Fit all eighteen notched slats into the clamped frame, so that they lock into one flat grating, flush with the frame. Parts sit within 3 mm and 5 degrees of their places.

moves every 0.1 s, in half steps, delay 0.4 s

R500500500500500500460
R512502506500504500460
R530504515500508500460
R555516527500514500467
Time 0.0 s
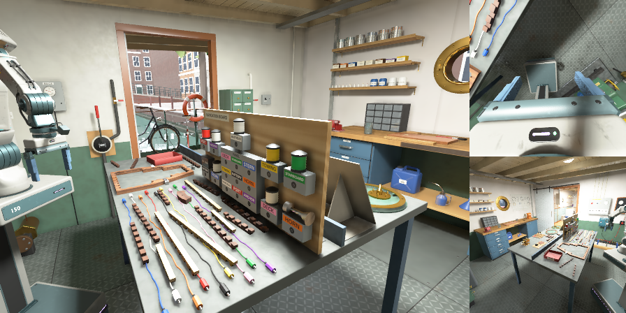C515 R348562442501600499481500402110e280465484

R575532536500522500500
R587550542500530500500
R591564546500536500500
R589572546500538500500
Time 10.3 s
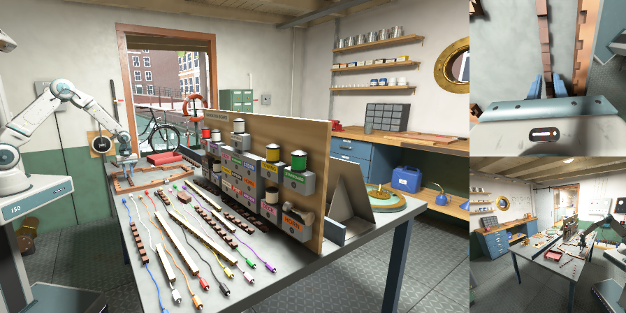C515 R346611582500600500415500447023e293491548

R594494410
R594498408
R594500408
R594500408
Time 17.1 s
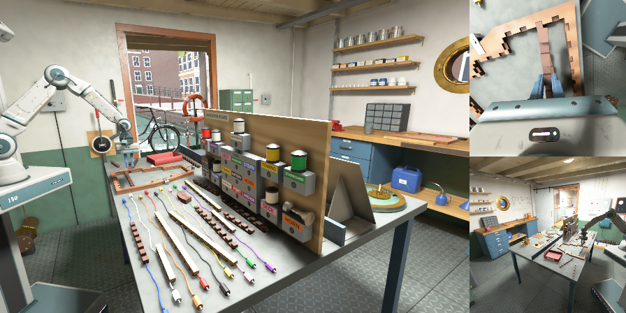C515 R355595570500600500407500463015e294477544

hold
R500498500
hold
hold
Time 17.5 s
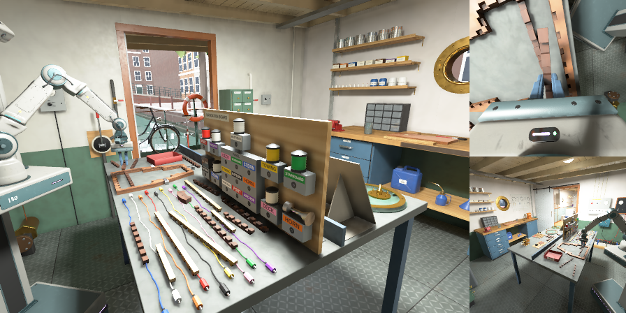C515 R342595582500600500406500466015e287476549

R500500498500500498500 B506500495
B517500486
B530499475
B541499465
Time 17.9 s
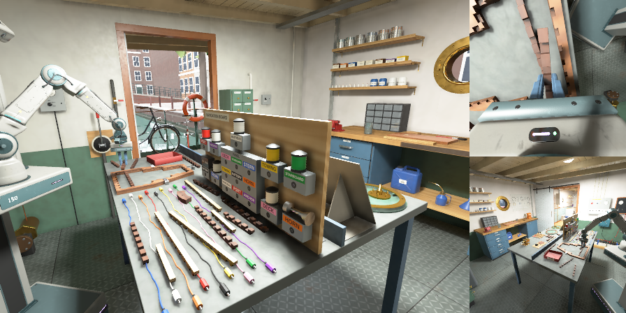C515 R340595583500600500406500466015e287476549

B551498457
R502500498 B559497452
B565497447
B568497446
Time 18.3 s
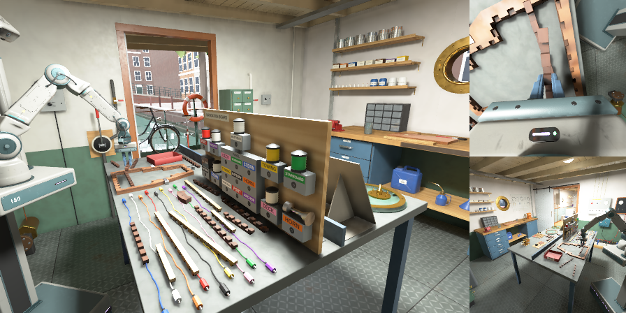C515 R352595577501600500404501471015e294476546

B569497445
B568496445
B564497448
B557497455
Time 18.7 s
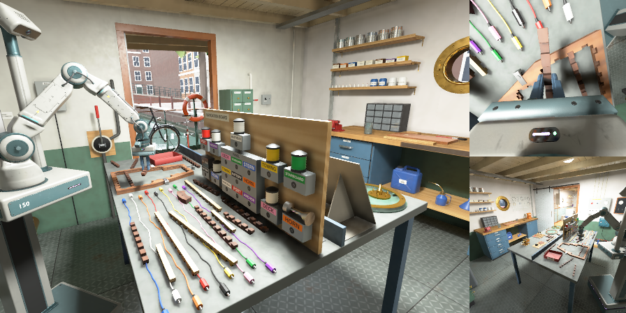C515 R382595557501600500402500483015e323476532

B549498462
B539499469
R498498502 B528499479
B515499488
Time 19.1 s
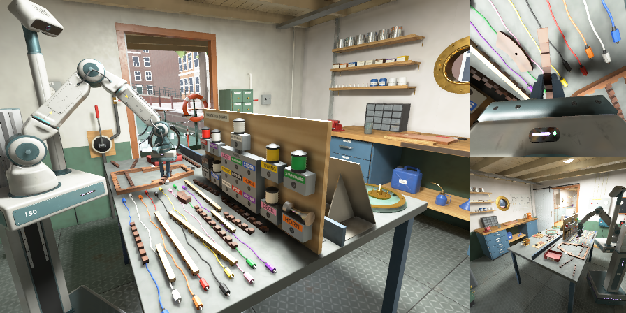C515 R421595523500600500400500500015e355476511

R496498504 B505499499
B503500512
B508500526
R502500500 B514500539
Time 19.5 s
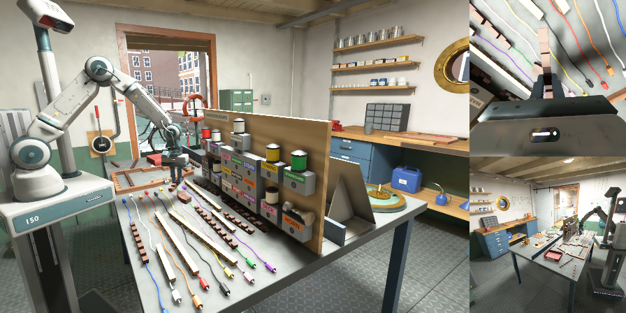C515 R437595505500600500400500508015e373476496

R502500500 B518500551
B521501561
B524501571
B527502578
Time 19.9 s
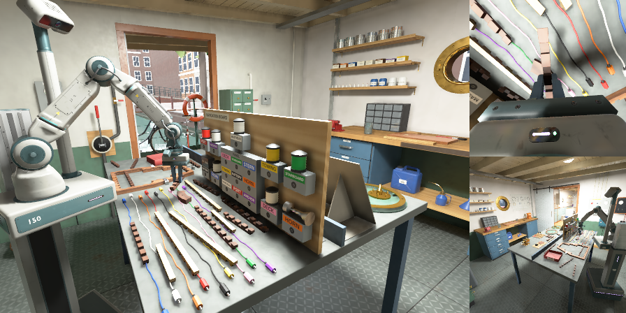C515 R437595509501600500400501504015e374476497

R500500500 B528502582
B529502585
B529502584
B528502582
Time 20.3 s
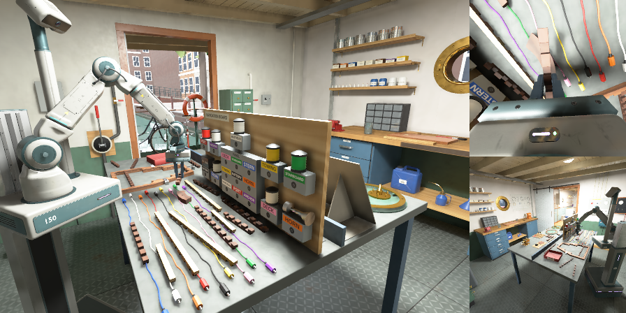C515 R435595526500600500401500487015e375476502

B526502577
B523502569
B521502560
B517501548
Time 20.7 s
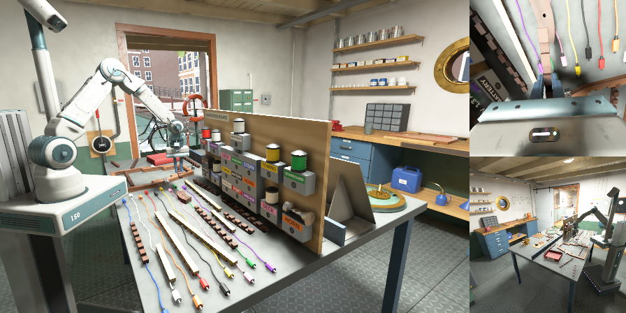C515 R428595548500600500407500464015e375476511

B513501535
R502498498 B508501521
B503501509
R502500498
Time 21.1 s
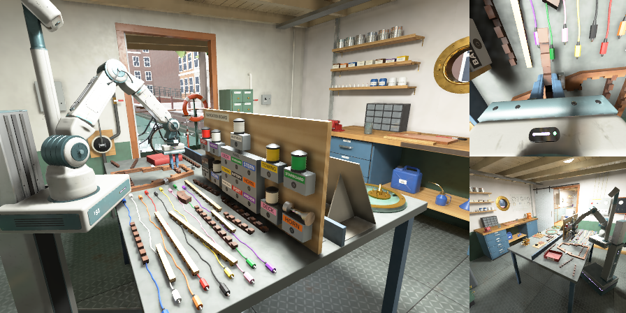C515 R419595564501600500415500447015e373476518

hold
hold
hold
hold
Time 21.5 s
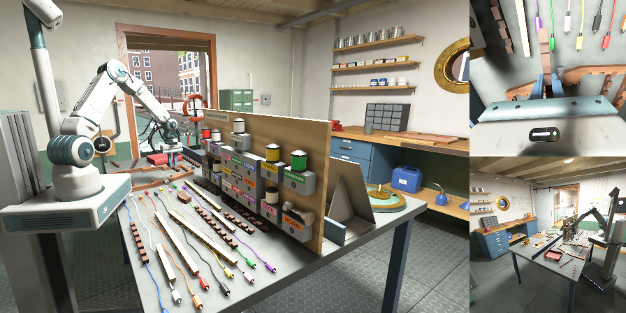C515 R416595569501600500418500443015e373476521

hold
R492500520 B500500500
R481504546500502500500
R468510575
R462518595500502500500
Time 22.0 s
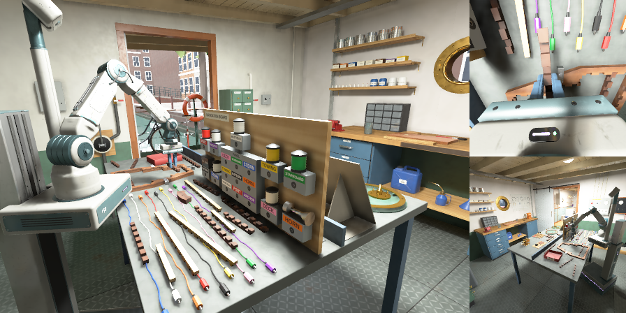C515 R416595568500600500418500443015e373476521

R457522609500504500500
R455524615
R453520617502504500500
R455518611502504500500
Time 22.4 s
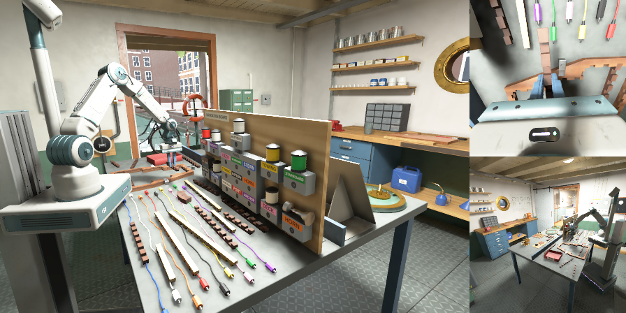C515 R413596574500600500417500444015e371480525

R462528589502504500500
R474540563
R487542534
R496534512
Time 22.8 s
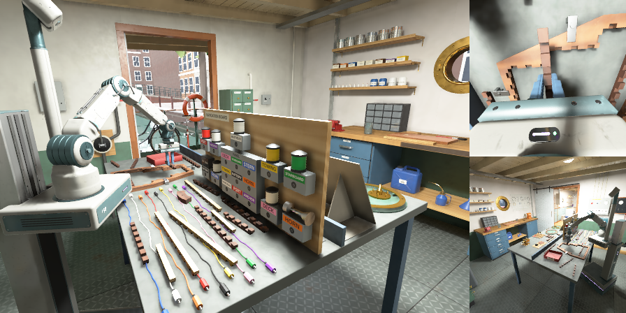C515 R404600597500600499416500445015e366493536

R500522500
R500512498
R500506498
hold
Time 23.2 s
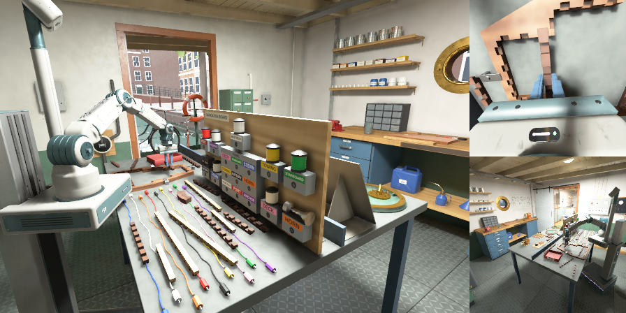C515 R397608614500600500415500447015e364506544

hold
hold
R502502500
R500504500
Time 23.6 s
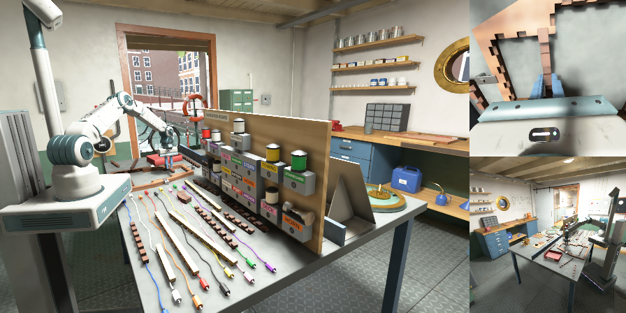C515 R396611614500600500415500447015e365508545

R500506500
R500508498
R500510498
R500510498
R500512500
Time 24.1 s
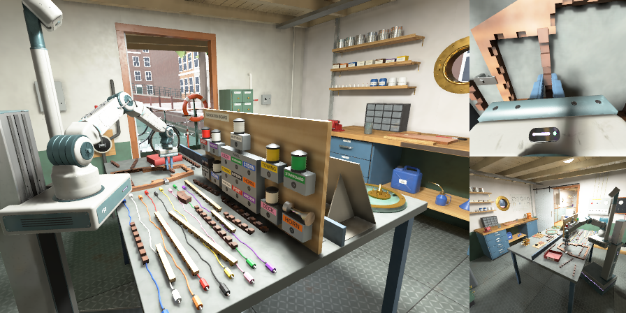C515 R397612614500600500415500447015e365508545

R500512500
R500512500
R500510500
R500510500
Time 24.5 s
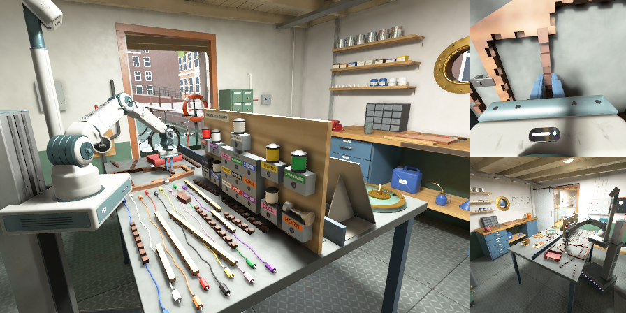C515 R396614614500600500415500447015e365509545

R500512500
R500512498
R500512498
R502512498
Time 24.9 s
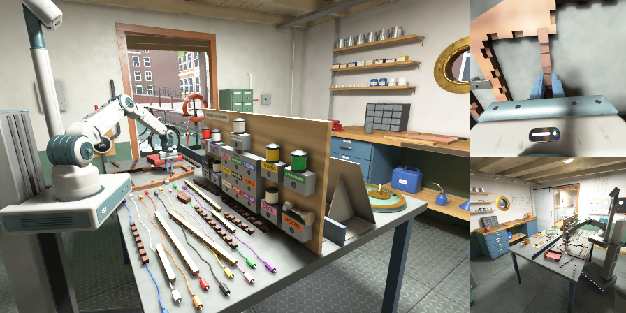C515 R396616614500600500415500447015e365511546

R500500500
hold
hold
hold
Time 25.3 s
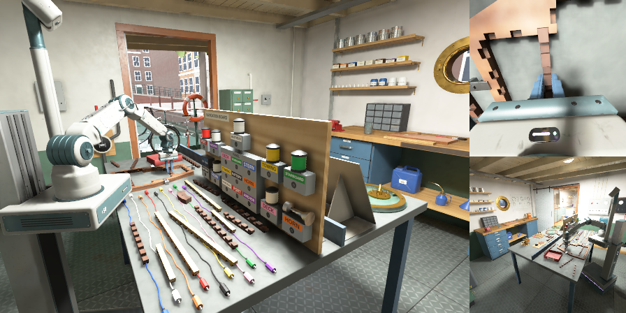C515 R396617614500600501415501447015e365512546

R500500498500500500500
hold
R500500498498500500510
R500500500498500500508
hold
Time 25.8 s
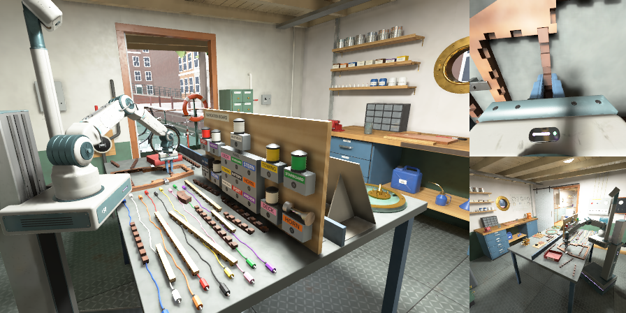C515 R396617614500600501415500447015e365512546

hold
R500490498
R500468498
R504440492500500500522
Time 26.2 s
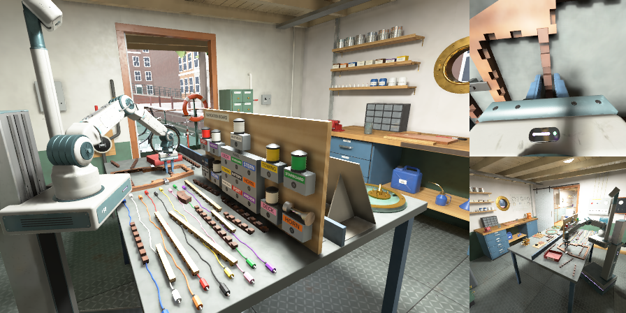C515 R396618614500600500415500447025e365512546

R513414476
R525410449
R542428417
R555456393
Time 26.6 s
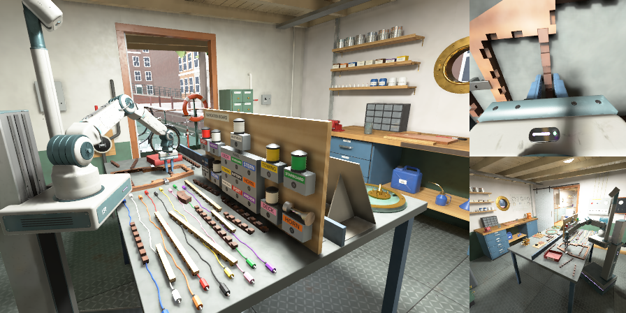C515 R396615614500600500415500447023e365510546

R561478381
R561492377
R561498377
R561498377500500500500
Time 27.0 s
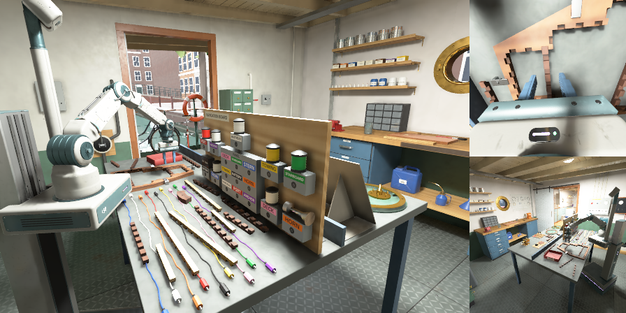C515 R401599604500600500415500447045e366495538

R561498379
R561500379
R561500379
R561500379
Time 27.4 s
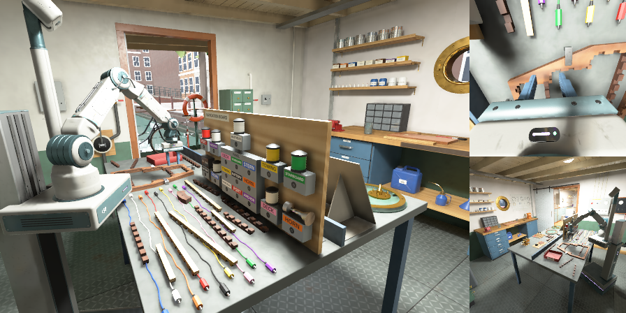C515 R413596583500600500415500447045e372482526

R561498379
R561498379
R561498379
R561500379
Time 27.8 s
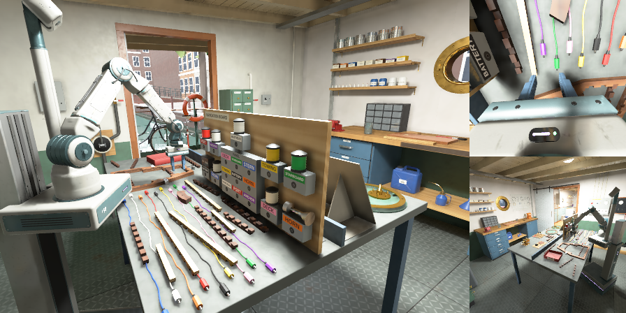C515 R427596555500600500415500447045e381474516

R561500379
R561500379
R561500381
R561500381
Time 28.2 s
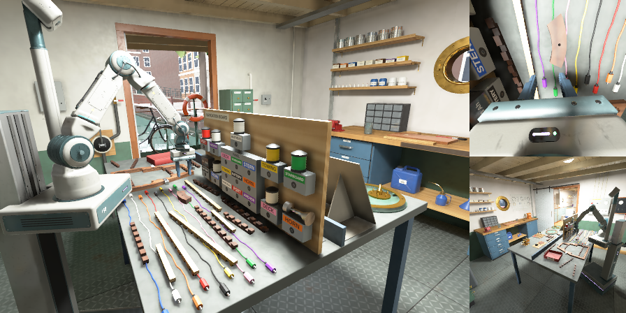C515 R441596530500600500415500447045e390470505

R561500381
R561500379
R561500381500500500500
R559500387
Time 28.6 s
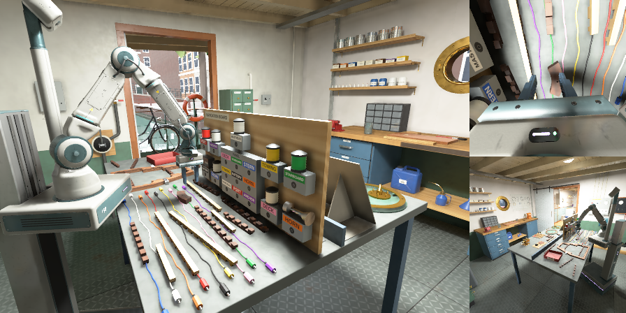C515 R454596505501600500415500447045e400469494

R550500401
R540502421500502500500
R525508453
R513514476500500500500
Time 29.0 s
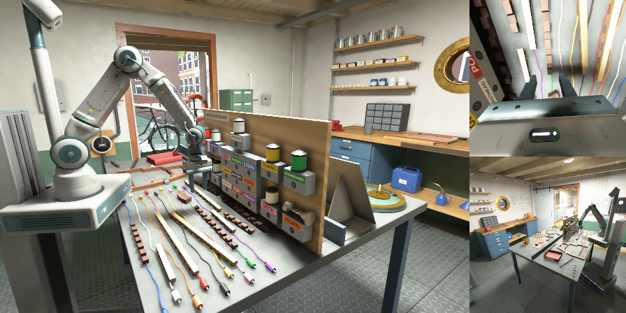C515 R467596480500600500415500447045e410470483

R502516494
R500510498
hold
hold
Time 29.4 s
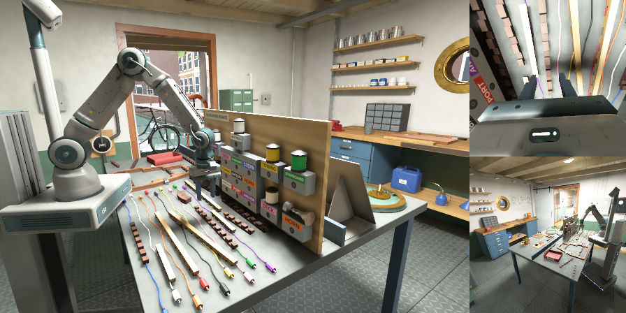C515 R475597464500600500415500448045e417473475

R500500502
hold
hold
R508510486500500500487
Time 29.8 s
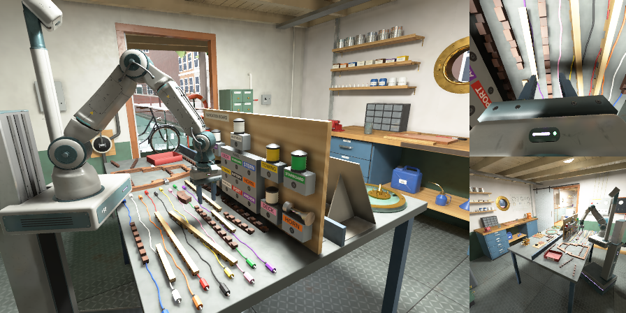C515 R476599463500600500415500447045e418475474

R517522470
R525540459
R527552457
R521560467
R512558480
R504546492
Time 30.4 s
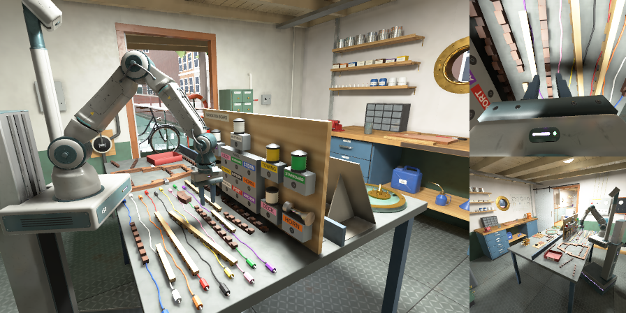C515 R477601460500600500415500447032e421476473

R500532498
R498520500
R500514500
hold
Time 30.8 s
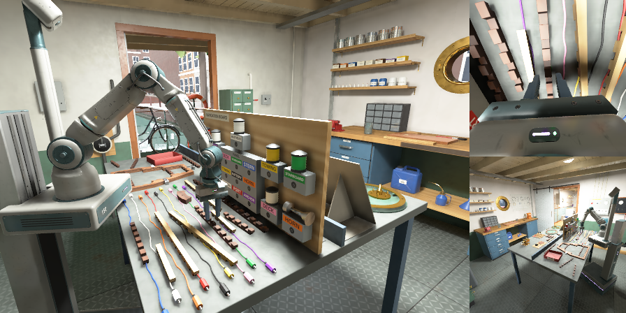C515 R482612454500600500415500447032e429485469

hold
hold
R500500500500500500468
hold
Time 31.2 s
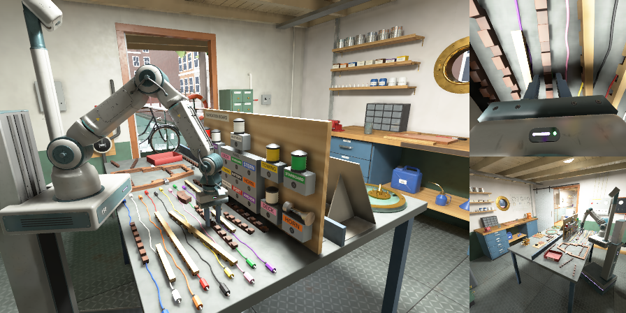C515 R482617453500600500415500447032e432488468

hold
hold
hold
hold
